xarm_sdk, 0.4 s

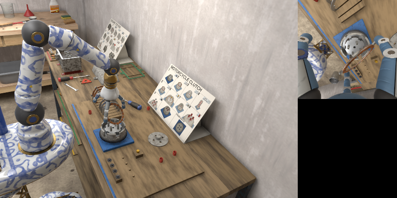R 408 -29 180, -2 10 -99, 38 -92 -10, 142, tips 0 -94 139, 69 38 145, -69 38 146. Base. Camera -36 -923 919, 51 66 -56, 82 -57 7
arm.set_servo_cartesian([408.0, -29.0, 180.5, -174.2, -0.8, 22.1])
arm.set_gripper_position(850)
arm.move_thumb(0.0, -93.9, 139.2)
arm.move_index(69.3, 38.3, 145.4)
arm.move_middle(-69.4, 38.3, 145.7)
base.move(0.0, 0.0, 0.0)

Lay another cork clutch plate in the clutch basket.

arm.set_servo_cartesian([397.1, -24.9, 161.3, -175.5, 0.0, 23.2])
arm.set_gripper_position(824)
arm.move_thumb(0.0, -94.2, 139.3)
arm.move_index(59.7, 36.1, 148.0)
arm.move_middle(-59.7, 36.1, 148.4)
base.move(-0.1, 0.0, 0.0)
